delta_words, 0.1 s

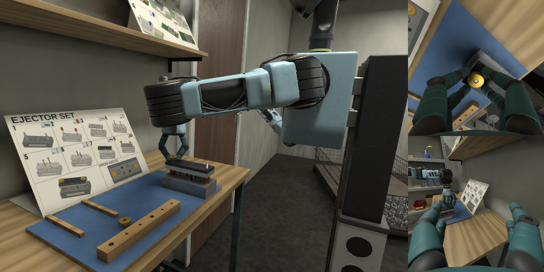R 109 69 1185, -82 7 -56, -56 -2 83, 112, tips 19 -66 131, 19 66 131, -19 66 131, -19 -66 131. L -100 244 802, 0 100 0, 98 0 18, 19, tips 19 17 131, 19 -17 131, -19 -17 131, -19 17 131. Base. Camera 1226, 1 20 98, 100 -4 0

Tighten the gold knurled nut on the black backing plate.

R tipaway 0 L right 0 ccw 38 close 1t500500500i500500500m500500500r500501500 B500500500
